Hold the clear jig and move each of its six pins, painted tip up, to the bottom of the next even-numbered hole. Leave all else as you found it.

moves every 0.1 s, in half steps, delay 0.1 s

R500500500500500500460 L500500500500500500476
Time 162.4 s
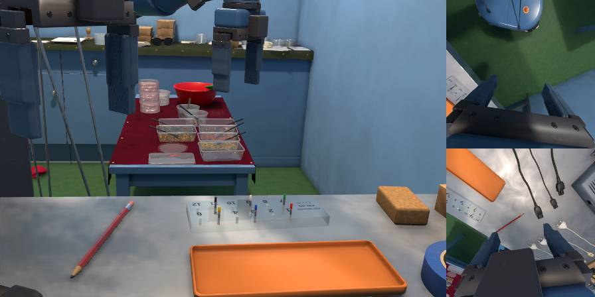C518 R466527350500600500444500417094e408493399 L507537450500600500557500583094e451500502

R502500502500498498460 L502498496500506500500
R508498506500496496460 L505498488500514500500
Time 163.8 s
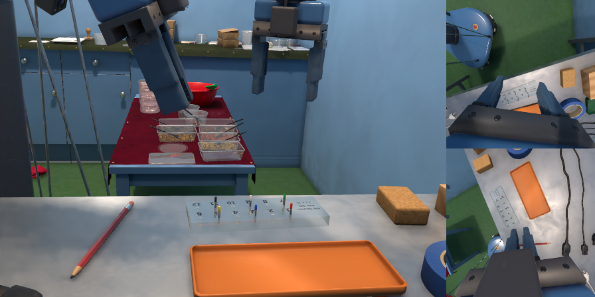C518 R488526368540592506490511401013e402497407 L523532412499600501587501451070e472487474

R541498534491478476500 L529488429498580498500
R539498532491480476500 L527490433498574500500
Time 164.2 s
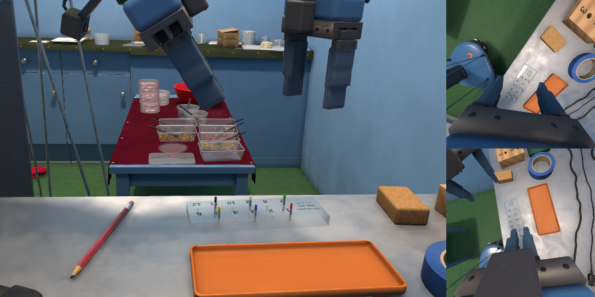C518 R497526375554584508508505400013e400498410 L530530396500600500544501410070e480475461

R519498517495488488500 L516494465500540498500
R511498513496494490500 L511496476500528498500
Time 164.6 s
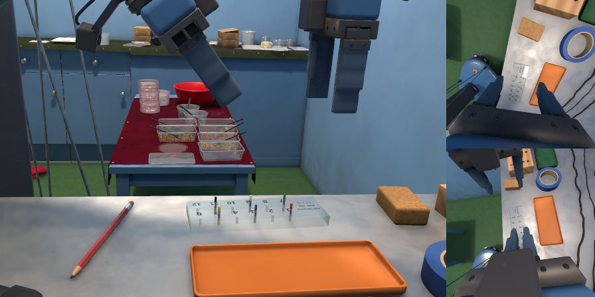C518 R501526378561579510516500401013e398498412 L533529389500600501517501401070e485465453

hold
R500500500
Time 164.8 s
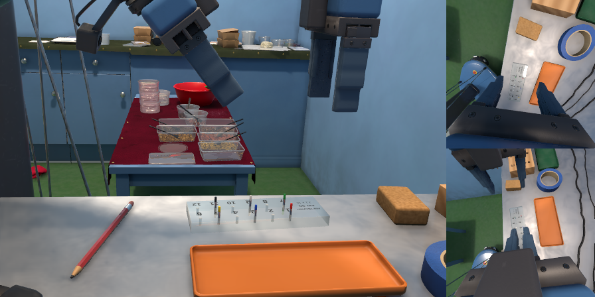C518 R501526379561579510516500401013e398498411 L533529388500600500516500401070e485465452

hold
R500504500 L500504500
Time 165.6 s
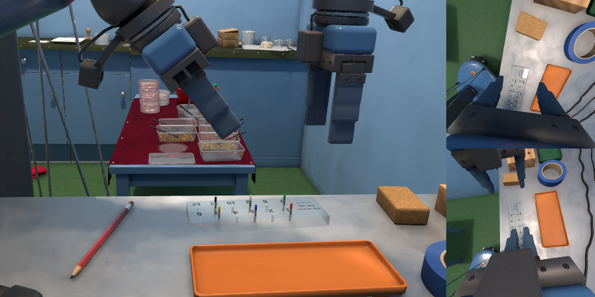C518 R501537379561579510516500401013e398506412 L533540389500600500516500401070e485473452

R500536500e500538500 L500536500e500538500
R500536500e500538500 L500536500e500538500
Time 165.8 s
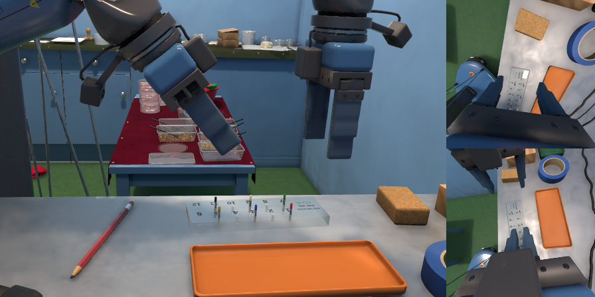C518 R501541379561579510516500401013e398511412 L533545388500600500516500401070e485477452

R498538500e498540502 L500538500e500540500
R500540500e498540502 L500540500e500540500
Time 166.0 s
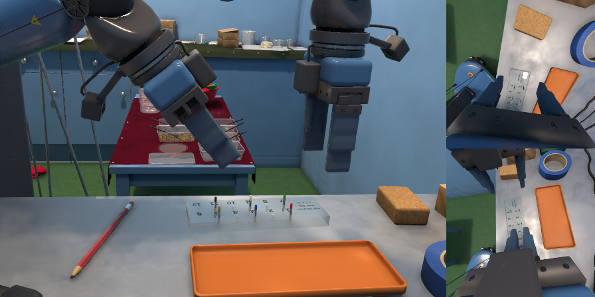C518 R501546379561579510516500401013e398515412 L533549388500600500516500401070e485481452

R500540500e500540500 L500540500e500540500
R500538500e500540500 L500538500e500542500
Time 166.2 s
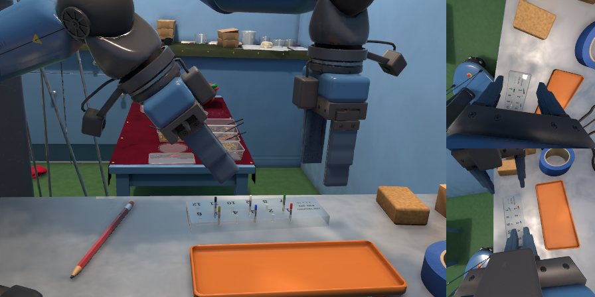C518 R501550379561579510516500401013e398520412 L533554388500600500516500401070e485486452

R500530500e500540500 L498530502e498544502
R500518502e502532500 L498518502e498536502
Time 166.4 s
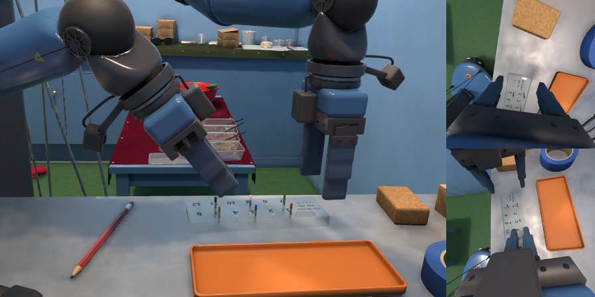C518 R501555378561579510516500401013e398524412 L533558388500600500516500401070e485491452

L500506500
hold
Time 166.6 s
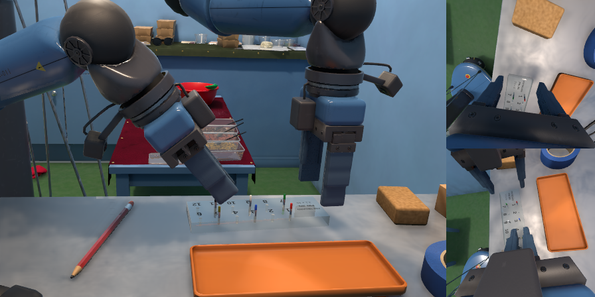C518 R501556379561579510516500401013e398528412 L533559389500600500516500401070e485495453

hold
hold
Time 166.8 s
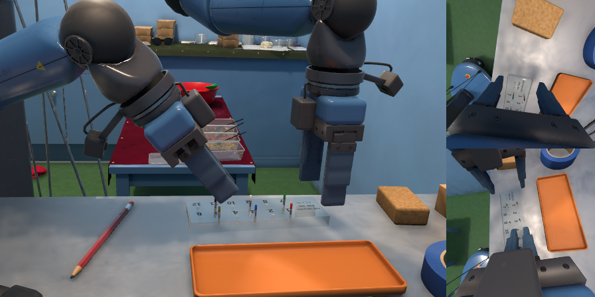C518 R502556379561579510516500401013e398528411 L533559388500600500516500401070e485495453

hold
R498506500 L500510500
R498512500 L500520502
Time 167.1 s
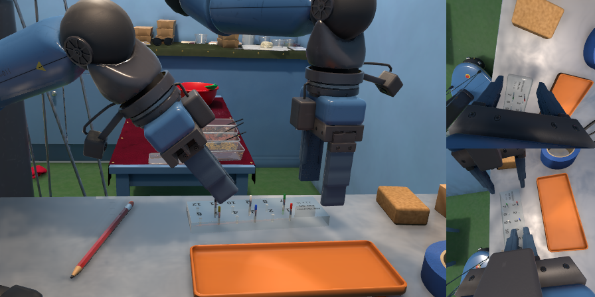C518 R501556379561579510516500401013e398528412 L533559389500600500516500401070e485495453

R500514500 L500526502
R500512500 L498528502
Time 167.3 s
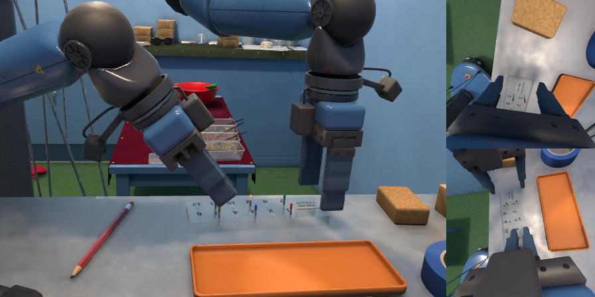C518 R501557379561579510516500401013e398528412 L533561389500600500516500401070e485495452

R498512500 L500522500
R500512500 L500516500500500500460
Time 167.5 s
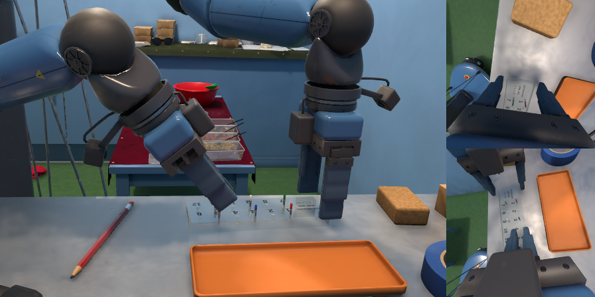C518 R501559379561579510516500401013e398528412 L533565389500600500516500401070e485494452

R500512500 L500510500500500500460
R500510500 L500506500500500500460
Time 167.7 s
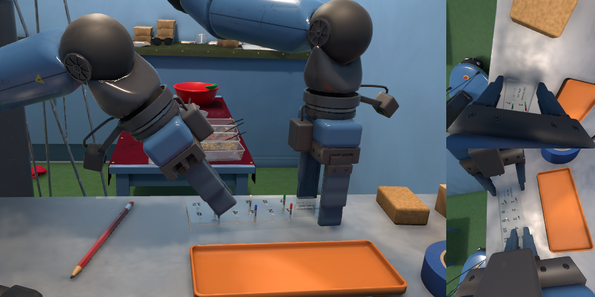C518 R501560379561579510516500401013e398528412 L533567389500600500516500401070e486494452

hold
L500500500500500500460
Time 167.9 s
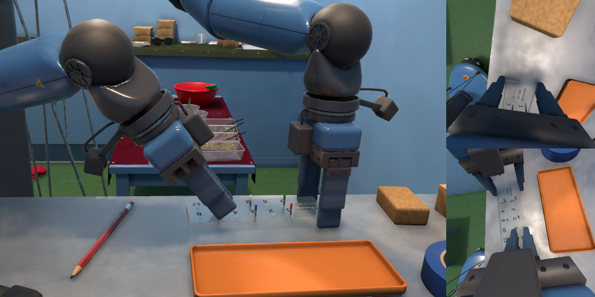C518 R501562379561579510516500401013e397528412 L533567389500600500516500401060e486493452

R500500500500500500487 L500500500500500500490
L500500500500500500490
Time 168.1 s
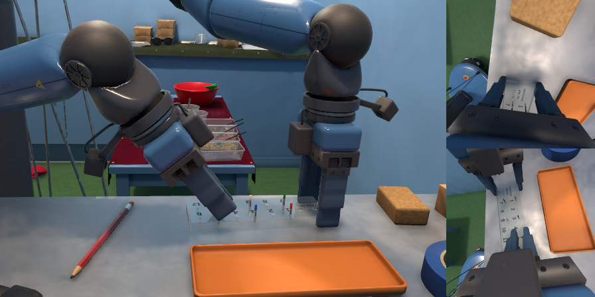C518 R501562379561579510516500401013e397528412 L533567389500600500516500401060e486493452

L500500500500500500490
hold
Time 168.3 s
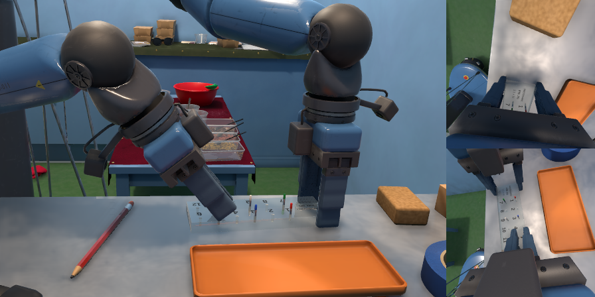C518 R501562379561579510516500401010e397528412 L533567389500600500516500401060e486493452

hold
hold
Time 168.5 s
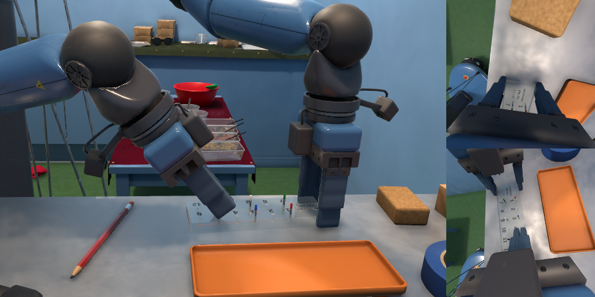C518 R501562379561579510516500401002e397528412 L533567389500600500516500401060e486493452

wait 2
R500496500 L500504500
R500492500 L500506500
R500488500
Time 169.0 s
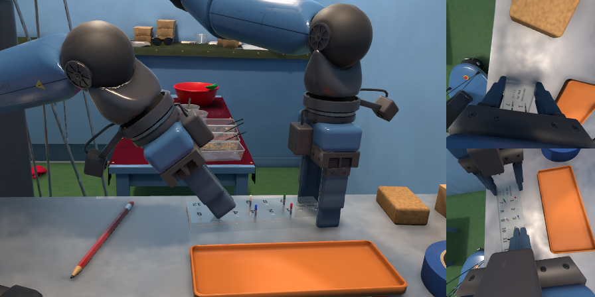C518 R501561379561579510516500401002e397528412 L533567389500600500516500401060e486493451

R500488500
R500488500
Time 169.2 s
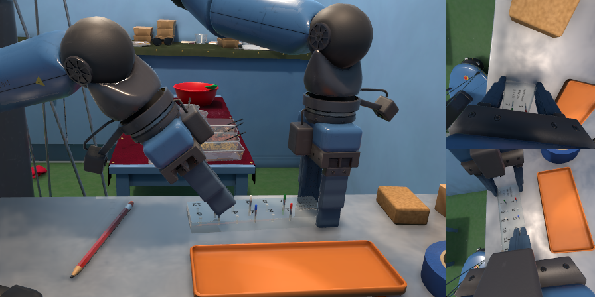C518 R501560379561579510516500401002e398528412 L533567389500600500516500401060e486493451

R496490500
R488494497
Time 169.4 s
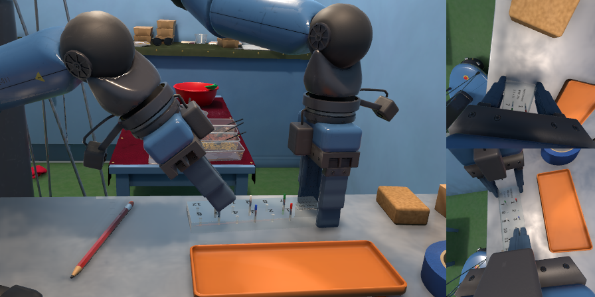C518 R501559379561579510516500401002e398528412 L533567389500600500516500401060e486493451

R480498495
R478498495
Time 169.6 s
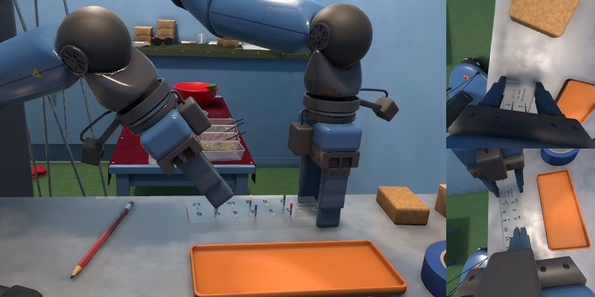C518 R500558379561579510516500401002e397529412 L533567389500600500516500401060e486493451

R478502497
R486504497
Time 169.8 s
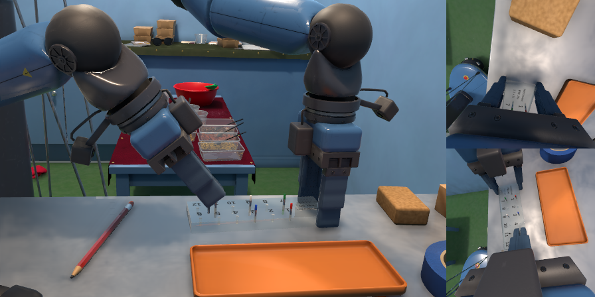C518 R497558378561579510516500401002e395529413 L533567389500600500516500401060e486493451

R496506498
R500506498
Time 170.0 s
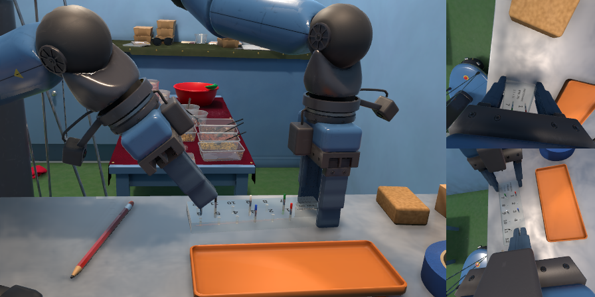C518 R495558378561579510516500401002e394529413 L533567389500600500516500401060e486493451

hold
hold
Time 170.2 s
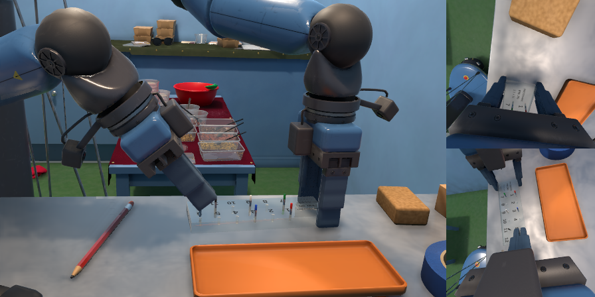C518 R495559378561579510516500401002e394529413 L533567389500600500516500401060e486493451

hold
R502502500
R502504500
R502506500
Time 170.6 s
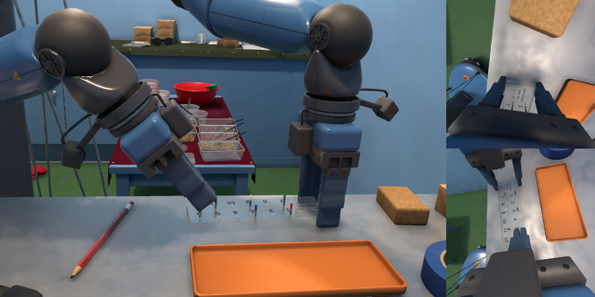C518 R495559378561579510516500401002e394529413 L533567389500600500516500401060e486493451

R500508500
R500510500
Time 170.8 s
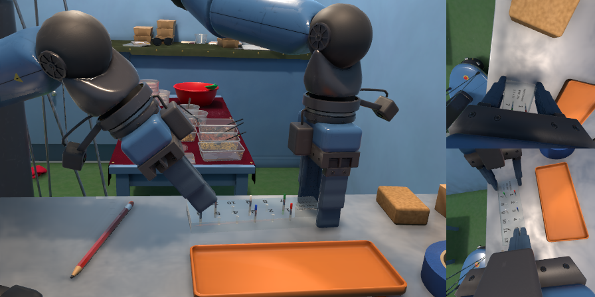C518 R496560378561579510516500401002e394529413 L533567389500600500516500401060e486493451

R500512500
R500512500
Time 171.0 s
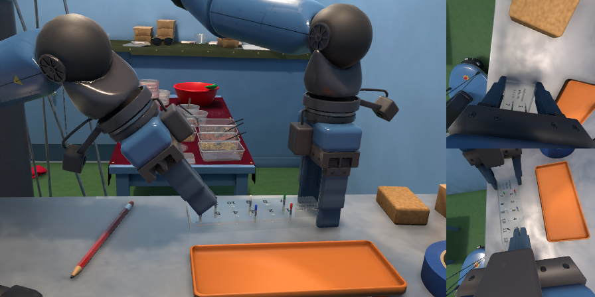C518 R495560378561579510516500401002e393529414 L533567389500600500516500401060e486493451

R500512500
R500510498
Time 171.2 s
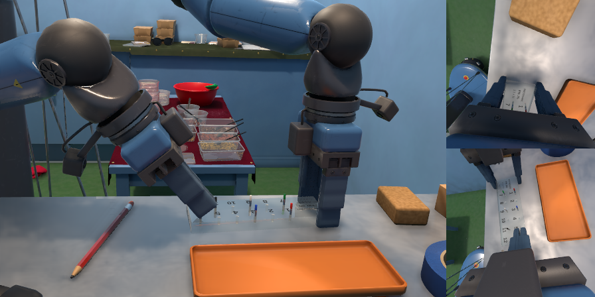C518 R495561378561579510516500401002e393529414 L533567389500600500516500401060e486493451

hold
hold
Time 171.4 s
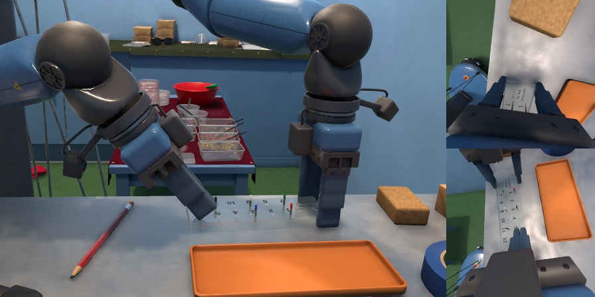C518 R495562378561578510516500401002e393529414 L533567389500600500516500401060e486492451

R500506500
R500502500500500502511
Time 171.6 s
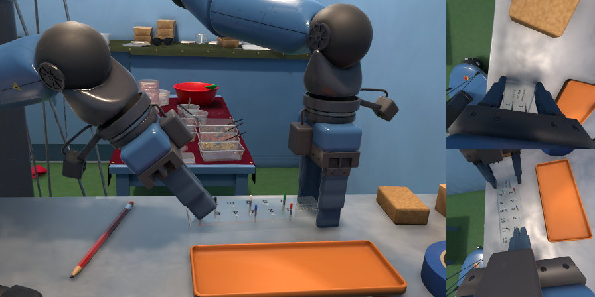C518 R495562378561578510516500401002e393529414 L533567389500600500516500401060e486492451

hold
hold
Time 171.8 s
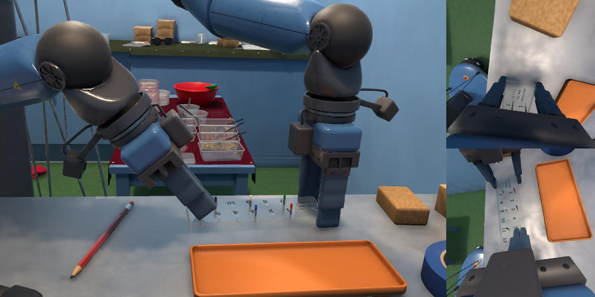C518 R496562378561579510516500401002e393529414 L533567389500600500516500401060e486493451

hold
hold
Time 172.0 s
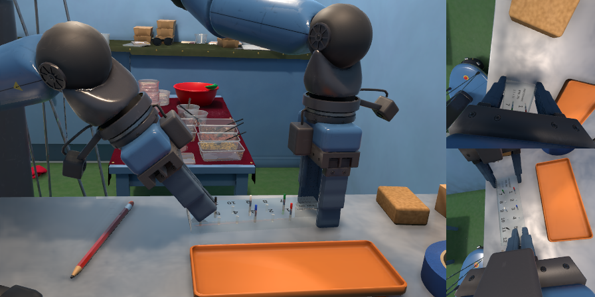C518 R495562378561579510516500401013e393529414 L533567389500600500516500401060e486493451

hold
R504498498
R512494501
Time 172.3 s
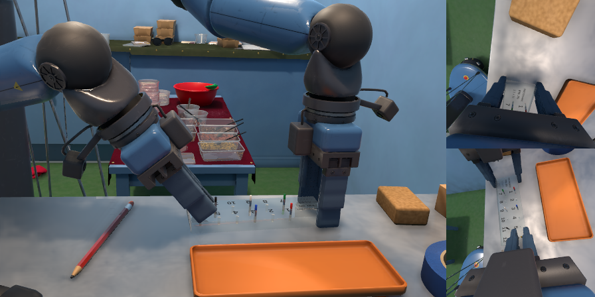C518 R495562378561579510516500401013e393529414 L533567389500600500516500401060e486493451

R522490503
R538492506
